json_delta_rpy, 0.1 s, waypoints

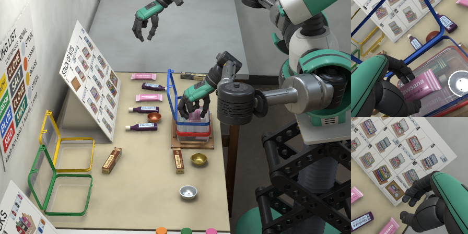R 597 -345 205, 8 2 -100, 94 34 8, 15, tips 15 32 124, 23 62 125, 6 62 126, -10 41 66, -21 39 60. L 417 8 88, -1 3 -100, -100 0 1, 36, tips 15 -22 124, 24 -73 125, 6 -73 125, -10 -43 56, -22 -42 51. Base. Camera 488 1582 1075, 0 -84 -54, -100 0 1

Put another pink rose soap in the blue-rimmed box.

{"right": {"position": {"x": 0.1, "y": 0.2, "z": 0.5}, "rotation": {"roll": 0.0, "pitch": -0.1, "yaw": 0.1}, "grip": 0.14, "thumb": {"thumb_x": 0.0, "thumb_y": -0.1, "thumb_z": 0.0}, "index": {"index_x": 0.1, "index_y": -0.5, "index_z": 0.0}, "middle": {"middle_x": 0.0, "middle_y": -0.9, "middle_z": -0.9}, "little": {"little_x": 0.2, "little_y": -0.1, "little_z": 0.0}}, "left": {"position": {"x": 0.2, "y": 0.9, "z": -12.4}, "grip": 0.23, "thumb": {"thumb_x": 1.4, "thumb_y": -21.1, "thumb_z": -5.1}, "index": {"index_x": -1.1, "index_y": 11.6, "index_z": -2.2}, "middle": {"middle_x": -0.4, "middle_y": 10.7, "middle_z": -3.1}, "ring": {"ring_x": -0.1, "ring_y": -0.3, "ring_z": -0.3}, "little": {"little_x": 0.4, "little_y": 0.0, "little_z": 0.2}}, "base": {"forward": 0.4, "left": 0.3, "turn_left": 0.0}}
